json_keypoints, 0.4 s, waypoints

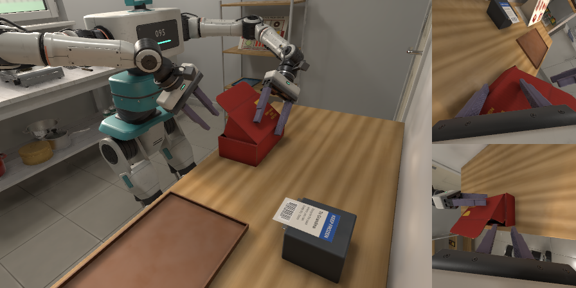R 450 -159 154, 22 56 -80, -16 -79 -60, 40. L 573 -8 94, 0 -71 -70, -49 -61 62, 88. Base. Camera 867 -748 480, -49 72 -50, 84 54 -5
{"right": {"points": [423.5, -226.4, 250.1, 454.9, -135.8, 172.0, 445.3, -182.9, 136.4]}, "left": {"points": [572.8, 77.1, 178.1, 546.1, -41.3, 127.2, 599.5, 24.7, 60.4]}, "base": [0.0, 0.0, 0.000]}

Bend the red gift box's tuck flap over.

{"right": {"points": [440.5, -267.9, 214.1, 456.8, -147.1, 193.3, 432.6, -167.4, 142.5]}, "left": {"points": [572.4, 76.5, 177.3, 545.3, -41.4, 125.6, 599.1, 24.6, 59.4]}}
